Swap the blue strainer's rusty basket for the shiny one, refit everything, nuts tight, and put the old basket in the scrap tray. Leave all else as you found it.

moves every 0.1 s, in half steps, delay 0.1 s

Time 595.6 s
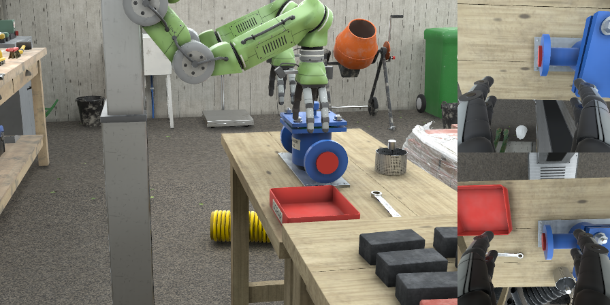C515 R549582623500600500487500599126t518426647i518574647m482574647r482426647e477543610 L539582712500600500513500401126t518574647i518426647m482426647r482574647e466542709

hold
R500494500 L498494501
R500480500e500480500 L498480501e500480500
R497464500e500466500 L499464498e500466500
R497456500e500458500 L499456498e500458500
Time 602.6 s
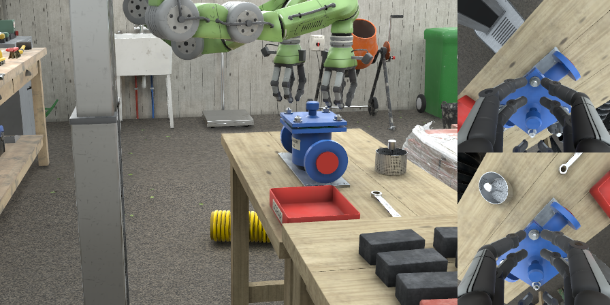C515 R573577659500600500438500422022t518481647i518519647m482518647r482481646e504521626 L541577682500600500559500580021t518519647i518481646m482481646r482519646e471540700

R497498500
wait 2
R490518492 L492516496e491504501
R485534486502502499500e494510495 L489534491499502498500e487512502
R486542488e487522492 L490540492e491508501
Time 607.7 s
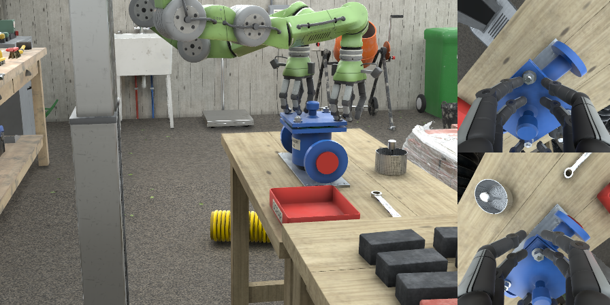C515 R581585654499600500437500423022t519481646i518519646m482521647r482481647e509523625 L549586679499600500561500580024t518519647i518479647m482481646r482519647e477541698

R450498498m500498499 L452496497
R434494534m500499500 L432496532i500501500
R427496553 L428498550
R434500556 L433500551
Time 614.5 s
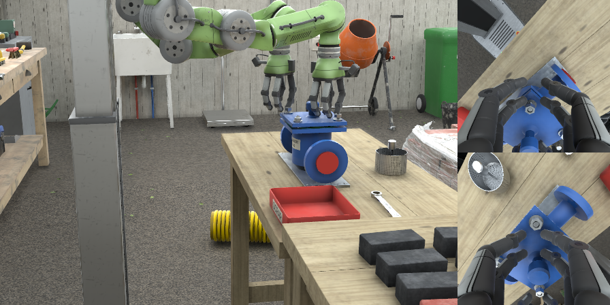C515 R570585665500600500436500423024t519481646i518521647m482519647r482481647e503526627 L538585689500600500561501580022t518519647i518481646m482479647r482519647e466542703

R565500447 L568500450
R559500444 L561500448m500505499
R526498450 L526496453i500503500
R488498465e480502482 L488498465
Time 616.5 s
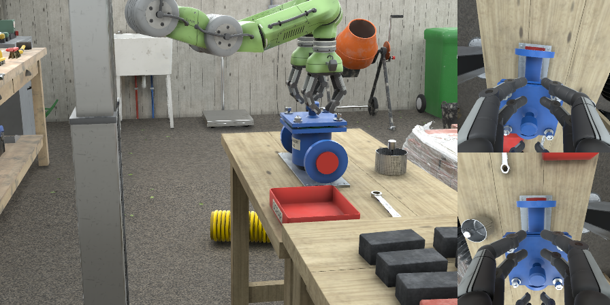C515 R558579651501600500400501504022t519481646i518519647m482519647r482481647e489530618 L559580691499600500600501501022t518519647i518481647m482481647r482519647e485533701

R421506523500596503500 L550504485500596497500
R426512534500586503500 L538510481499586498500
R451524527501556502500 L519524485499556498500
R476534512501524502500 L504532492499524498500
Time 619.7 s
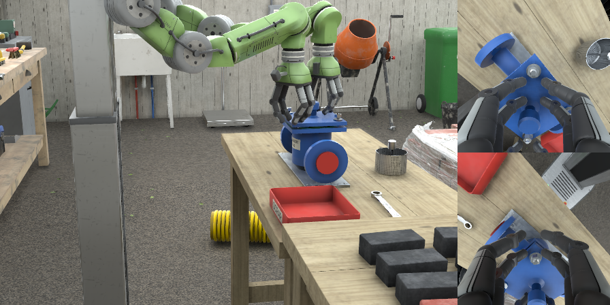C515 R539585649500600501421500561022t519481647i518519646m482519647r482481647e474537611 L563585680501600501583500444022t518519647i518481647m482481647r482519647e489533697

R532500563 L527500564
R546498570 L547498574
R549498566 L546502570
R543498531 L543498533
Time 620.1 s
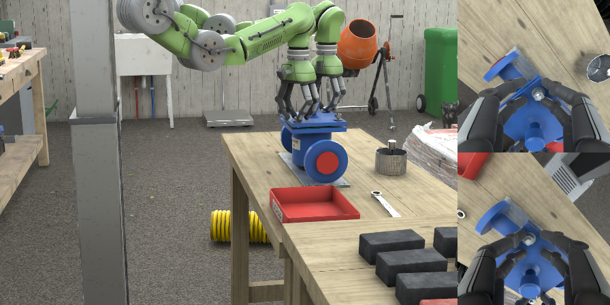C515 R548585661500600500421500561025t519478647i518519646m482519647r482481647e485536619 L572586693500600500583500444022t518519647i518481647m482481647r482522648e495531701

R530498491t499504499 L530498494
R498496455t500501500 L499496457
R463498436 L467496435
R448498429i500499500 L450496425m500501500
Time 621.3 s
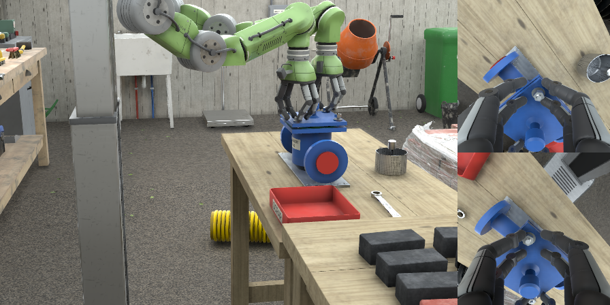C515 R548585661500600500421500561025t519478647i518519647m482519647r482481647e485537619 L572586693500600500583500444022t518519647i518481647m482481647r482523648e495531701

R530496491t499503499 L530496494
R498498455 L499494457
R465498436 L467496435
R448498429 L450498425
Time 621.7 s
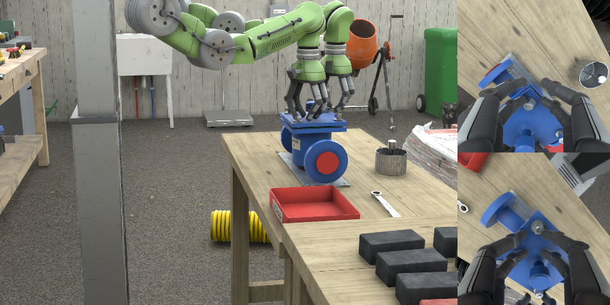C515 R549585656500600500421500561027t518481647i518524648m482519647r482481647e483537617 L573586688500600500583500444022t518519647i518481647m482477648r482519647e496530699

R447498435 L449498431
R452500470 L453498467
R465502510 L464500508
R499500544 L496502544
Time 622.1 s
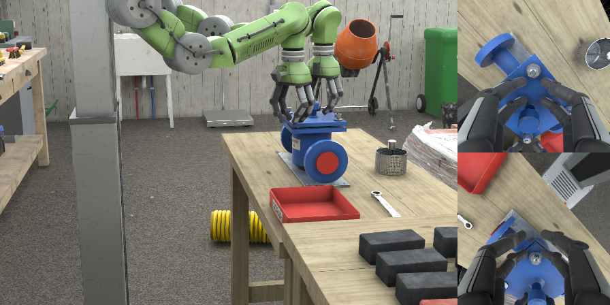C515 R539585649500600501421500561022t518481646i518519647m482519647r482481647e474538611 L563585680501600501583500444022t518519647i518481647m482481647r482519647e489533697

R532500563 L529500565
R546500570 L546500573
R549498566 L545502568t501495499
R543496531 L543498533t500499500
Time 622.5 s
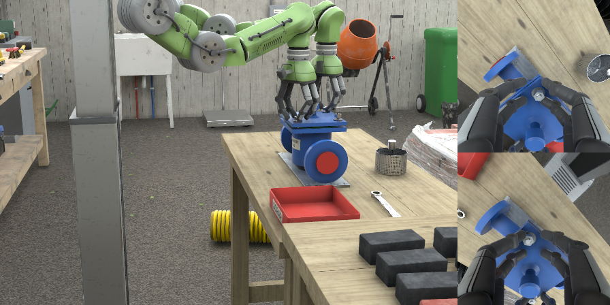C515 R548585661500600500421500561025t519478647i518519647m482519647r482481647e485537619 L571586693500600500583500444022t518519647i518481647m482481647r482523648e495531701

R530496491 L533496494
R498498455 L499494457
R465498436 L467496435
R446498430 L449498426
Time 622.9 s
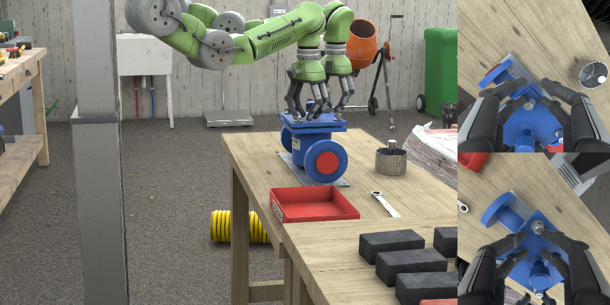C515 R549585656500600500421500561027t518481647i518524648m482519647r482481647e483537617 L573586688500600500583500444022t518519647i518481647m482477648r482519647e496531699

R446498433 L449496431
R452500470 L454498466
R465502510 L466500507
R499500544 L496502544
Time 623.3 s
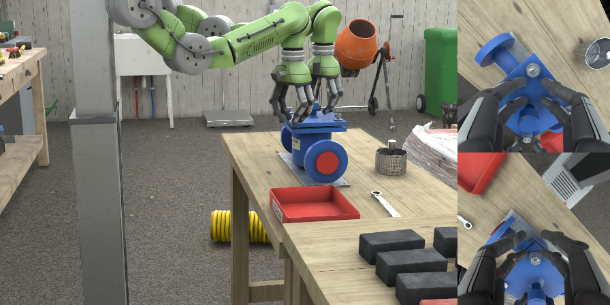C515 R539585649500600501421500561022t518481647i518519647m482519647r482481647e474538611 L563585680500600501583500444022t518519647i518481647m482481647r482519647e489533697

R528500558 L525500561
R528498544 L526500548
R509500520
hold
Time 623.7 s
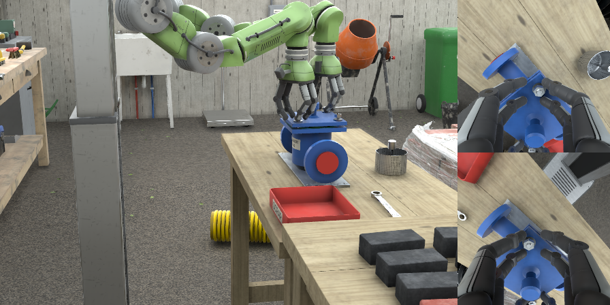C515 R544585657500600500421500561022t518481647i518519647m482519647r482481647e480538616 L568586689500600500583500444022t518519647i518481647m482481647r482519647e492532699

hold
hold
hold
R502500499 L502500499
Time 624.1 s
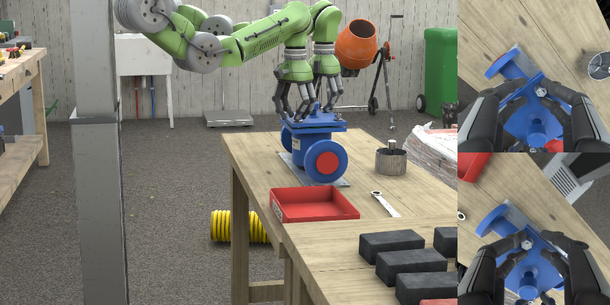C515 R543585657500600500421500561022t518481647i518519647m482519647r482481647e480538616 L567585688500600500583500444022t518519647i518481647m482481647r482519647e491532699

R502502499 L502500499
R499500498
hold
hold
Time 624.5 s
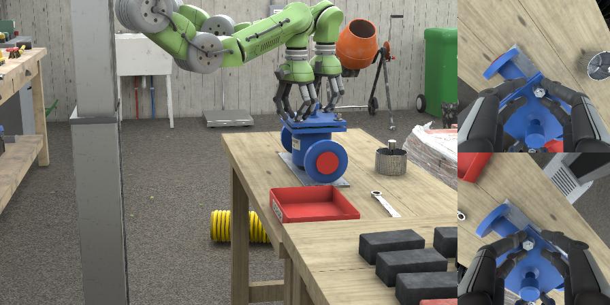C515 R544585657500600500421500561022t518481647i518519647m482519647r482481647e480538616 L567585688500600500583500444022t518519647i518481647m482481647r482519647e491532699

hold
R518500526 L517498527
R539500549 L535498551
R548498530 L546500531
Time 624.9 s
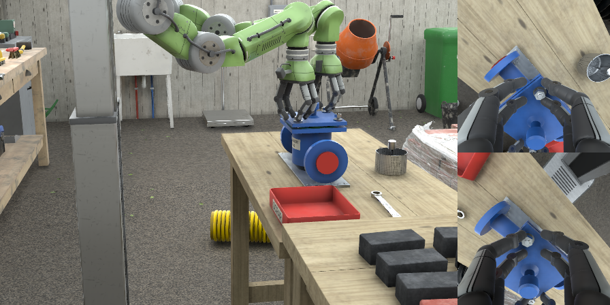C515 R547585660500600500421500561026t519477647i518519647m482519647r482481647e485538619 L570585692500600500583500444022t518519647i518481647m482481647r482524648e495531701

R538500495 L540502499
R503500459 L505498462
R465496439 L467496438
R442496428 L445496424
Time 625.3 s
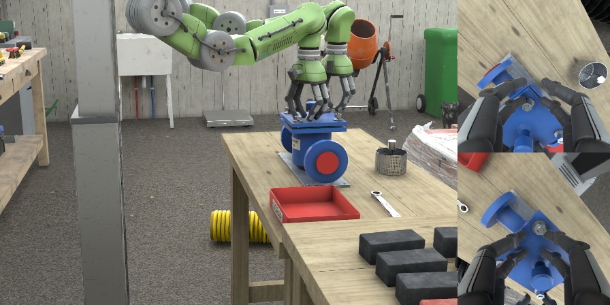C515 R550585656500600500421500561028t518481647i518525648m482519647r482481647e483538617 L574586688500600500583500444022t518519647i518481647m482475648r482519647e497530699

R441498429i500493498 L443496425m500507498
R450500467 L450498464m500502500
R465500510i500499500 L464500508
R500502546 L499502547
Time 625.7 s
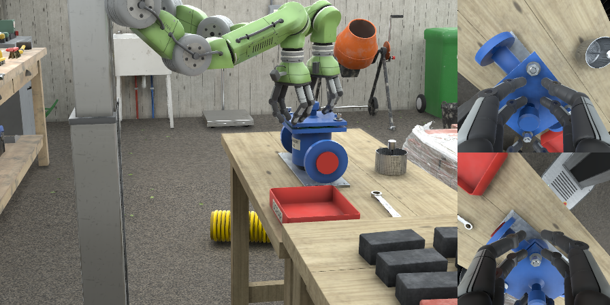C515 R539585648501600501421500561022t518481647i518519646m482519647r482481647e474539611 L563585679501600501583500444022t518519647i518481647m482481647r482519647e489533697

R534500566 L530502567
R549498573 L545500576
R547498564 L546500570
R542498529 L542496532
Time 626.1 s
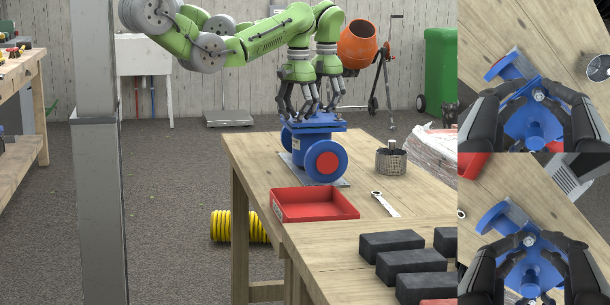C515 R548585661500600500421500561025t518478647i518519647m482519647r482481647e485538619 L572585693500600500583500444022t518519647i518481647m482481647r482523648e495531701

R531496488 L532496490
R500496454 L501496456
R465496436 L469496434
R447502427 L449500423m500502499
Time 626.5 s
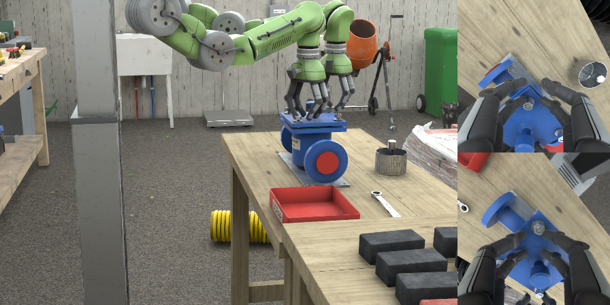C515 R549585656500600500421500561027t518481647i518523648m482519647r482481647e483538617 L573585688500600500583500444022t518519647i518481647m482476648r482519647e497531698

R446500433 L448498429m500505498
R452500470 L453498467
R462500509 L461500507
R498500546 L495502545
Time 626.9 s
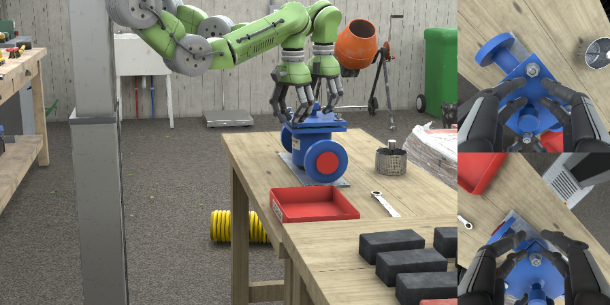C515 R539585648501600501421500561022t518481647i518519647m482519647r482481647e474539611 L563585680501600501583500444022t518519647i518481647m482481646r482519647e489533697

R530500564 L529502565
R548500569 L547500574
R550500565 L546502570
R545498530 L543498533
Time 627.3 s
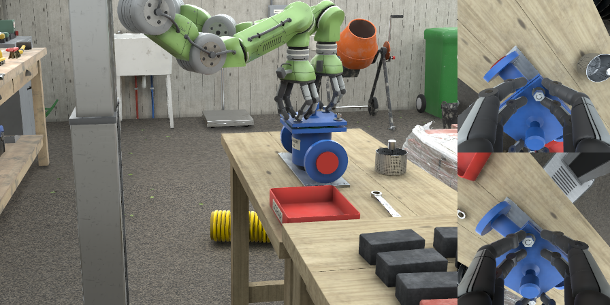C515 R548585661500600500421500561025t519478647i518519647m482519647r482481647e485538619 L571585693500600500583500444022t518519647i518481647m482481646r482523648e495531701

R532496490 L531496493
R498496455 L500494454
R465498436 L468496432
R447500427i500498499 L449498423m500501500
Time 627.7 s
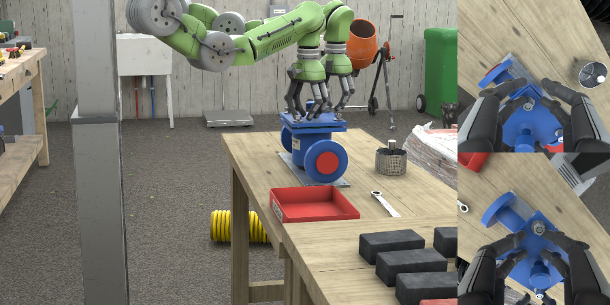C515 R549585656500600500421500561027t518481647i518524648m482519647r482481647e483538617 L573585688500600500583500444022t518519647i518481647m482477647r482519647e497531698

R446498433i500494498 L449496431m500505499
R451500468i500498499 L453498467
R464502511 L462500509m500501500
R498502546 L495502545
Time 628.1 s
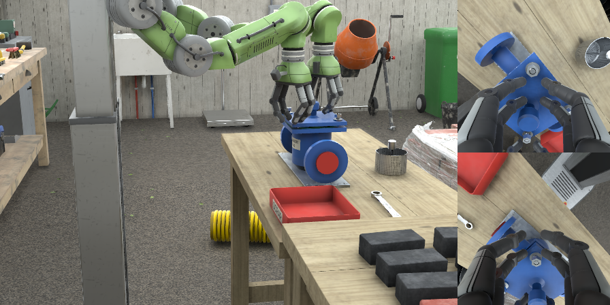C515 R539585648500600501421500561022t518481647i518518646m482519647r482481647e474539611 L563585680501600501583500444022t518519647i518481647m482481646r482519647e489534697

R530500564 L529502565
R548498569i500501500 L547500574
R550500565 L546502570
R545498530 L543498531
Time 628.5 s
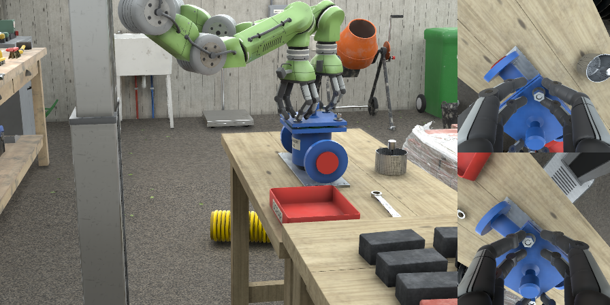C515 R548585661500600500421500561025t519478647i518519646m482519647r482481647e485538619 L571585693500600500583500444022t518519647i518481647m482481647r482522647e495531701

R532496490 L532496490
R498496455 L501494456
R468496440 L470496440
R468498454i500498500 L468498454
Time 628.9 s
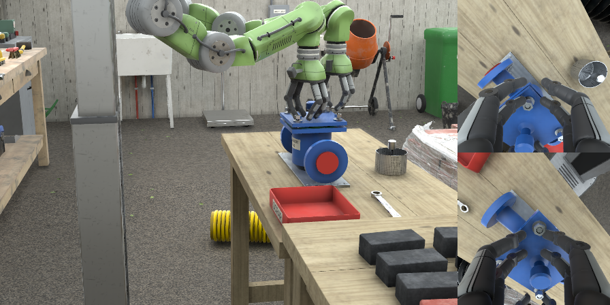C515 R549585656500600500421500561027t518481647i518524647m482519647r482481647e484539617 L573585688500600500583500444022t518519647i518481647m482477648r482519647e497531699

Ri500495499
Ri500498500
R502502503
hold
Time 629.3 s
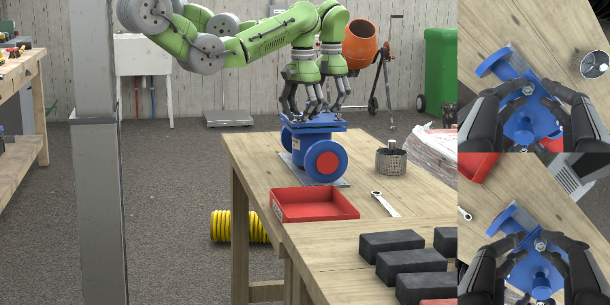C515 R548585653500600500421500561022t518481646i518519646m482519647r482481647e482539616 L572585685500600500583500444022t518519647i518481647m482481647r482519647e496531698

hold
hold
R494496499 L492496499
R494496502 L492496499
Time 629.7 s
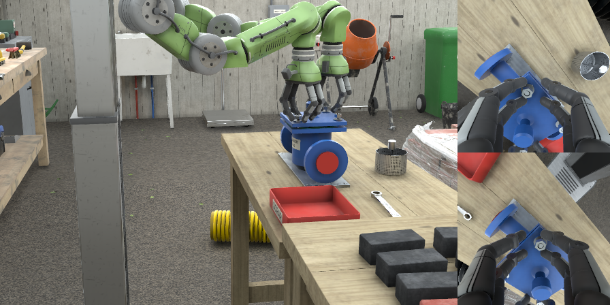C515 R547585653500600500421500561022t518481647i518519647m482519647r482481647e482539616 L572585685500600500583500444022t518519647i518481647m482481647r482519647e496531698

hold
L498498501
hold
hold
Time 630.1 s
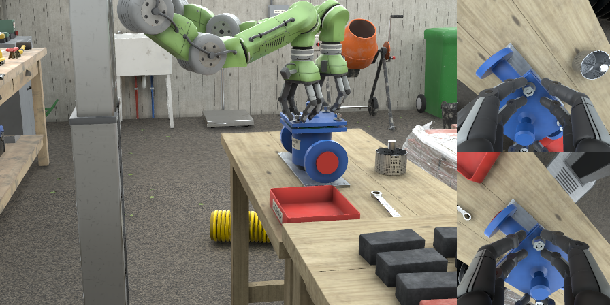C515 R547585654500600500421500561022t518481647i518519647m482519647r482481647e482539616 L571584685500600500583500444022t518519647i518481647m482481647r482519647e496531698

R476498473 L478500472
R457498452 L458498451
R448500471 L449498469
R459498507 L459496507
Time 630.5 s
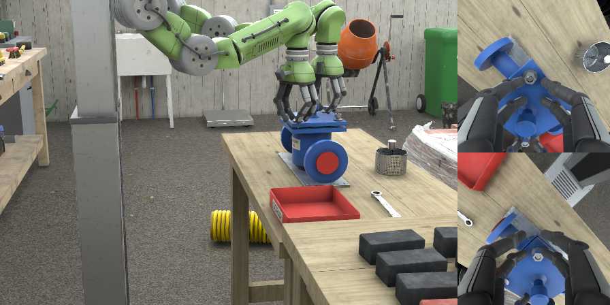C515 R541585648500600501421500561022t518481646i518519647m482520647r482481647e474539611 L565584679500600500583500444023t518519647i518480647m482481647r482519647e490533696

R494500543 L493500542
R532500563498500501500 L529500563
R552500571 L547502574
R551502567r500507498 L549504573t501493498
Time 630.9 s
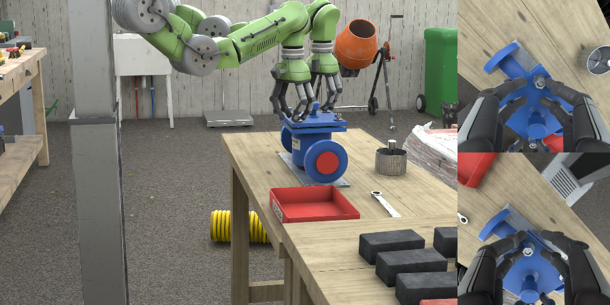C515 R544585658500600500421500561022t518481647i518519647m482519647r482479647e482539617 L568584689500600500583500444024t518521647i518481647m482481647r482519647e492532700

R546498531 L546500534
R529496489t500504499r500501500 L531498493
R497496453t500501500 L498494455t500501500
R464496435 L466494434t500501500
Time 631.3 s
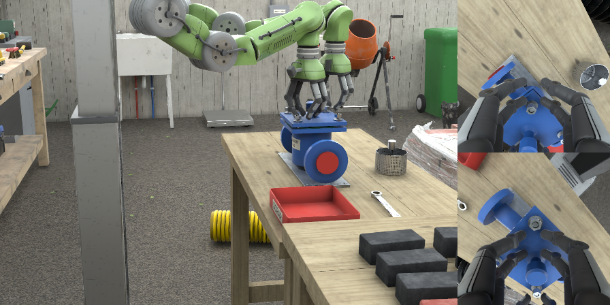C515 R551585659500600500421500561023t518481646i518520647m482519647r482481647e486538619 L575585691499600500583500444021t519519646i518481647m482481647r482519647e498530700

R448498429 L451496427
R448500436 L451498434
R454502473 L455500470
R464500515 L465502512
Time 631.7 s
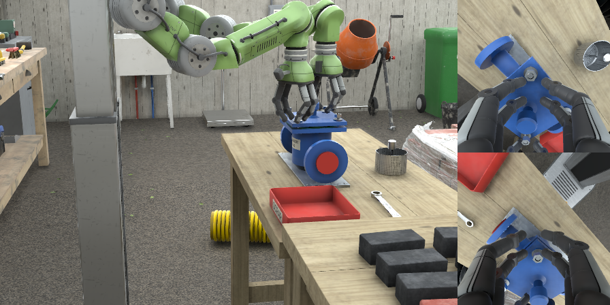C515 R540585647500600500421500561022t518481647i518519647m482519647r482481647e475540611 L564584679501600501583500444023t519519647i518481647m482481647r482519647e490533696

R497500548 L494502548
R526496558 L525496561
R525476536 L530476547
R507456507 L518458526t500493499
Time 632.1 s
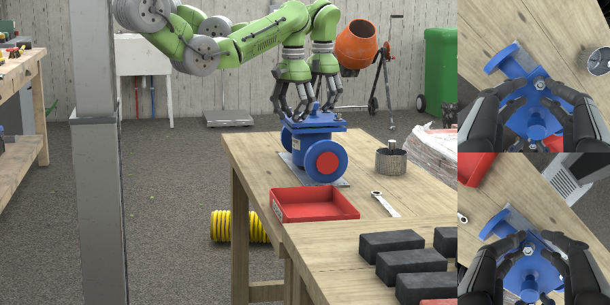C515 R543583656500600499421500561022t518481647i518519647m482519647r482479647e480539616 L567583688500600500583500444024t518521647i518481647m482481647r482519647e492532699

R495452482 L516450513t500498500
R490462468 L518460509
R492480474 L515478504
hold
